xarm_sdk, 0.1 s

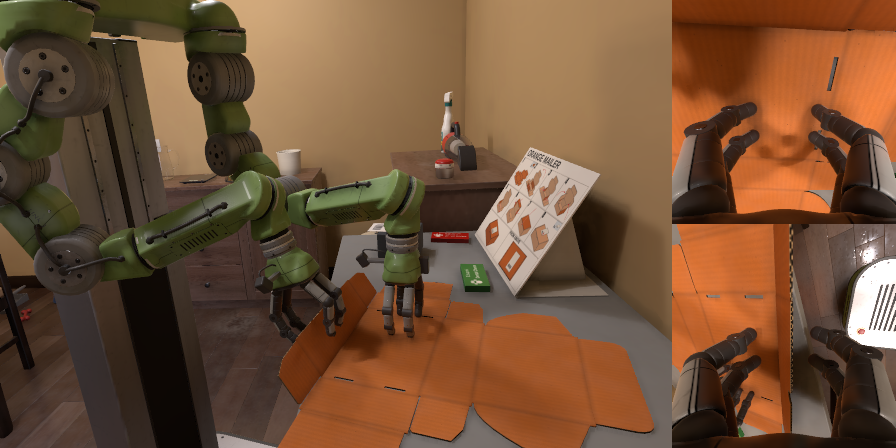R 383 -68 858, 34 -1 -94, -94 3 -34, 59, tips 18 -38 146, 18 38 147, -18 37 146, -18 -37 147. L 513 67 817, 1 0 -100, 1 100 0, 60, tips 18 38 147, 18 -38 146, -18 -38 147, -18 39 146. Base. Camera 685 -691 1255, -36 89 -29, 93 35 -7
right.set_servo_cartesian([382.6, -67.7, 858.2, -159.8, 0.2, -91.5])
right.set_gripper_position(399)
right.move_thumb(18.4, -37.7, 146.5)
right.move_index(18.4, 37.5, 146.5)
right.move_middle(-18.4, 37.2, 146.5)
right.move_ring(-18.4, -36.8, 146.9)
left.set_servo_cartesian([513.0, 67.4, 817.4, -179.8, 0.7, 179.7])
left.set_gripper_position(403)
left.move_thumb(18.0, 37.7, 146.6)
left.move_index(18.4, -38.1, 146.3)
left.move_middle(-18.4, -37.9, 146.6)
left.move_ring(-18.4, 38.7, 146.4)
base.move(0.0, 0.0, 0.0)

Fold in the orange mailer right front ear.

right.set_servo_cartesian([385.8, -101.6, 860.2, -159.9, 0.2, -91.2])
right.set_gripper_position(404)
right.move_thumb(18.4, -38.5, 146.5)
right.move_index(18.4, 37.8, 146.4)
right.move_middle(-18.4, 37.6, 146.5)
right.move_ring(-18.4, -37.5, 146.9)
left.set_servo_cartesian([511.7, 68.7, 804.2, -180.1, 0.3, 179.8])
left.set_gripper_position(408)
left.move_thumb(17.8, 38.0, 147.4)
left.move_index(18.4, -38.0, 147.8)
left.move_middle(-18.4, -38.1, 146.6)
left.move_ring(-18.4, 36.3, 147.3)
